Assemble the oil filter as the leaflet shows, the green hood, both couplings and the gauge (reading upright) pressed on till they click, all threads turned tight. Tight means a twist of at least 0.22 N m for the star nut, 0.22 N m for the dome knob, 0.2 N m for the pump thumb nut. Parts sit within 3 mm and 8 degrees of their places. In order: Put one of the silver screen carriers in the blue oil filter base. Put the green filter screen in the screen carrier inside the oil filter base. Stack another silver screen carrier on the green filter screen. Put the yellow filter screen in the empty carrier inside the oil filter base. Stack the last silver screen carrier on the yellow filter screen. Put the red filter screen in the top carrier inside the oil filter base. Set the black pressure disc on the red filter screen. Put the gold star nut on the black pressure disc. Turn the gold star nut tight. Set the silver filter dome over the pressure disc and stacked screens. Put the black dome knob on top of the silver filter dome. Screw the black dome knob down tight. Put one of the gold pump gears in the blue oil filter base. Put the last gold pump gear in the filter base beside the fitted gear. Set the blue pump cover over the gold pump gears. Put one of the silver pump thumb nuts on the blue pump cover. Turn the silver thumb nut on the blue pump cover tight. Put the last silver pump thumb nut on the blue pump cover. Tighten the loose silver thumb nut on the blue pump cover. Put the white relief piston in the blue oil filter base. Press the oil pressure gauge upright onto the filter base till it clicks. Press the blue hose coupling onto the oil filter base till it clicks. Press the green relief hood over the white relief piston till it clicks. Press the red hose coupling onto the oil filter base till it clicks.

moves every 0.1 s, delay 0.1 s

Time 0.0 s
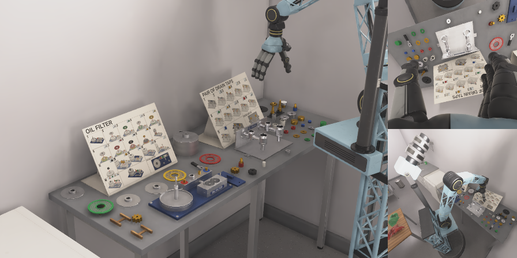C524 R598706872500600500413500450152t500408676i530590678m500590678r470590678e668584797

hold
Ri500503499r500503499
Ri500513494r500513494
Ri500521490r500521490
Ri500528482r500528482
Ri500521485r500521485
Ri500512490r500512490
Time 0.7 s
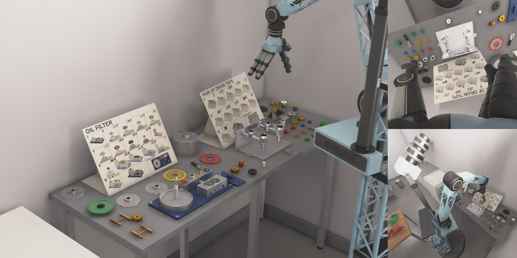C524 R598706872500600500413500450152t500407676i530614666m500590678r470614666e668584797

hold
Ri500508494r500508494
Ri500507494r500507494
Ri500505496r500505496 B500500502
Ri500503497r500503497 B500500506
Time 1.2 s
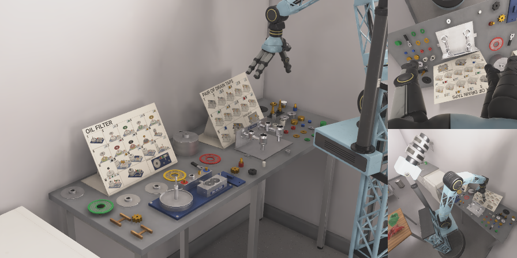C524 R598706872500600500413500450152t500407676i530623659m500590678r470623659e668584797

B500500512
Ri500502498r500502498 B500500519
B500500525
R499500499i500504496r500504496 B500500532
B500500538
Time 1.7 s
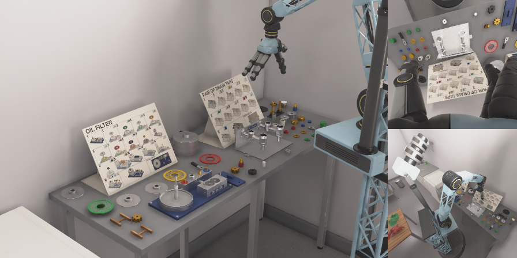C524 R590706866500600500416500445152t500407676i530622659m500590678r470622659e666584796

B500500543
B500500548
Ri500503497r500503497 B500500554
B500500559
R500500499i500503497r500503497 B500500563
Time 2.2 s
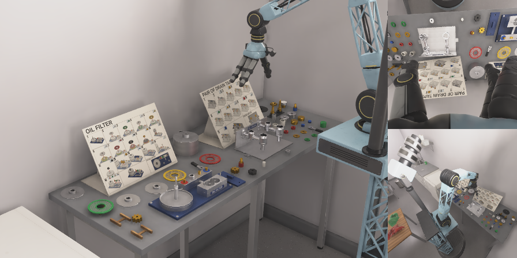C524 R572707846500600500427500432152t500407676i530622660m500590678r470622660e658584790

R500500499 B500500568
B500500572
Ri500503497r500503497 B500500575
B500500577
B500500580
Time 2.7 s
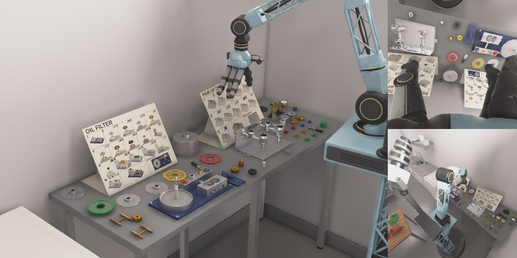C524 R551707811500600500446500416152t500407676i530620661m500590678r470620661e649584779

Ri500503497r500503497 B500500583
R500499499 B500500584
Ri500503497r500503497 B500500585
R500500500i500503497r500503497 B500500586
Ri500503497r500503497 B500500586
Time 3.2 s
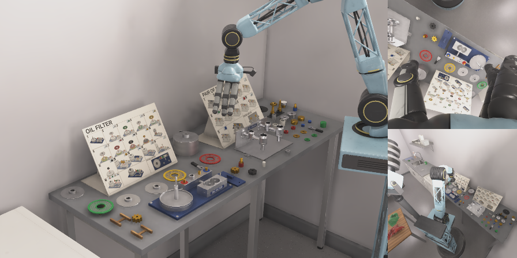C524 R539706765500600500473500404152t500407676i530618662m500590678r470618662e642584763

Ri500507494r500507494 B500500585
B500500584
Ri500507494r500507494 B500500583
B500500582
B500500579
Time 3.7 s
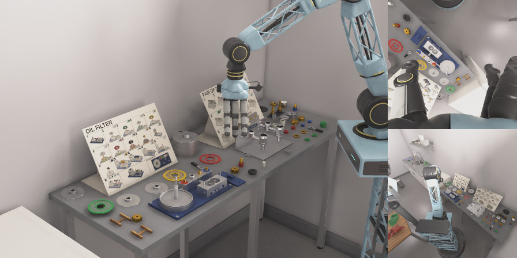C524 R540707717500600500503500400152t500407676i530624658m500590678r470624658e639584746

B500500576
B500500573
B500500570
B500500565
R500500501 B500500561
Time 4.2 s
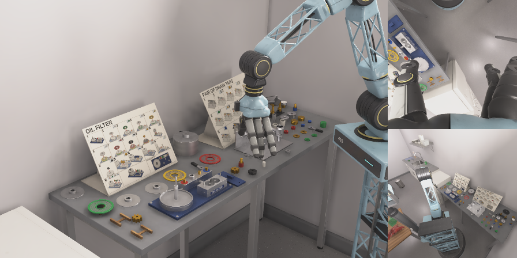C524 R554707677500600500529500404152t500407676i530625657m500590678r470625657e642584731

B500500556
B500500551
B500500546
R499499501 B500500540
B500500534
